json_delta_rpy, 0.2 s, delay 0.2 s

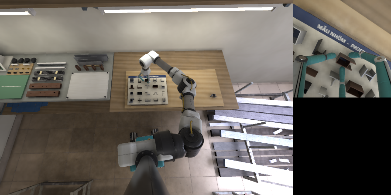R 626 -90 893, 0 -2 -100, -11 -99 2, 39, tips 0 -26 199, 23 13 200, -22 13 200. Base. Camera 35 -14 1975, 36 -5 -93, -14 -99 0

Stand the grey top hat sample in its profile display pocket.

{"arm": {"position": {"x": -3.3, "y": -7.6, "z": 14.8}}}
